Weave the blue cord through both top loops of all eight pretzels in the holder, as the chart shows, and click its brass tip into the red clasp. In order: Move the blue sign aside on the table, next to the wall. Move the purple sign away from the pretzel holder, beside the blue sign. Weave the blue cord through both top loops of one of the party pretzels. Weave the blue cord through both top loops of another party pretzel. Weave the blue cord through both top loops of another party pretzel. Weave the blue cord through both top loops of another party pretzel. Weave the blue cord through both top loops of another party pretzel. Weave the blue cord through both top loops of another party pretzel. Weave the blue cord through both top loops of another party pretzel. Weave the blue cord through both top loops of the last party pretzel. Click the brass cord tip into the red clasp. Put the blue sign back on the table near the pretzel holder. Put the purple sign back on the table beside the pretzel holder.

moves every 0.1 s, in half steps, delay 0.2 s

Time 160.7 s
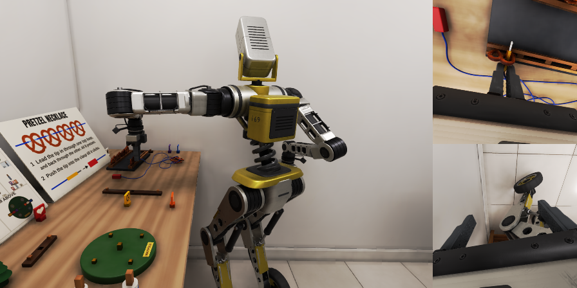C516 R600639548501600500527500404110e621567482 L412597509500600500504500600006e425524441

L500500500500500500511
L500500500
hold
hold
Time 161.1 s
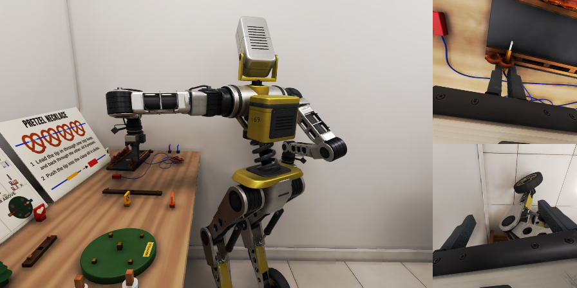C516 R600639548501600500527500404110e621567482 L411597510500600500504500600010e425524441

L500498500
L500484500
L502468501
L500464500
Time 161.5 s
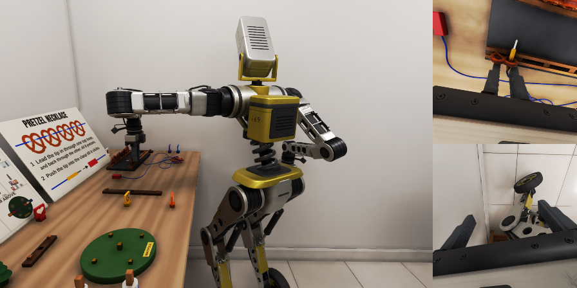C516 R600639548501600500527500404110e621567482 L411596510500600500504500600017e425524441

L492468499500500500507
L471480504
L453494505
L459506505
